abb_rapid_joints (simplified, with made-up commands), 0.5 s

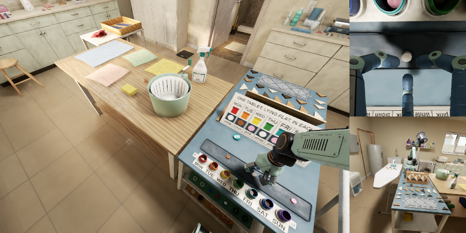R joints -10 23 114 -3 33 -45, 411 74 36, -1 0 -100, 54 84 -1, 29, tips 0 -22 133, 19 11 132, -19 11 132. Torso joints 202. Base. Camera 38 256 665, 51 38 -77, 60 -80 0
MoveAbsJ [-9.5,23.2,113.8,-2.9,33.4,-45.3], v10, fine, tool0;
g_MoveTo 28.6;
Set_thumb [0.0,-22.2,132.5];
Set_index [19.4,11.3,132.4];
Set_middle [-19.2,11.1,132.5];
Set_torso [201.8];
Set_base [0.0,0.0,0.0];

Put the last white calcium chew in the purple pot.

MoveAbsJ [-9.1,25.5,114.2,-3.0,30.6,-45.6], v50, fine, tool0;
g_MoveTo 26.1;
Set_thumb [0.0,-19.3,132.6];
Set_index [17.5,10.3,132.4];
Set_middle [-17.3,10.1,132.4];
Set_base [-0.1,0.0,0.0];
